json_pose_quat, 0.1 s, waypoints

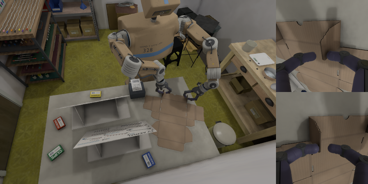R 378 -29 56, 24 30 -92, 58 72 39, 15, tips 0 -13 128, 0 18 131. L 488 109 53, -17 -43 -89, 62 66 -43, 18, tips 0 17 131, 0 -18 131. Base. Camera 757 -509 973, -44 27 -85, 44 90 6
{"right": {"position": [0.378, -0.029, 0.056], "rotation": [0.066, 0.326, 0.925, 0.185], "gripper": 0.015, "thumb": [0.000, -0.013, 0.128], "index": [0.000, 0.018, 0.131]}, "left": {"position": [0.488, 0.109, 0.053], "rotation": [0.003, -0.339, -0.910, 0.237], "gripper": 0.018, "thumb": [0.000, 0.017, 0.131], "index": [0.000, -0.018, 0.131]}, "base": [0.000, 0.000, 0.000]}

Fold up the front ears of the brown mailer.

{"right": {"position": [0.395, -0.012, 0.048], "rotation": [0.075, 0.325, 0.918, 0.214], "gripper": 0.023, "thumb": [0.000, -0.021, 0.133]}, "left": {"position": [0.473, 0.087, 0.040], "rotation": [0.013, -0.340, -0.902, 0.267], "gripper": 0.022, "thumb": [0.000, 0.021, 0.132], "index": [0.000, -0.018, 0.132]}, "base": [0.000, 0.000, -0.001]}
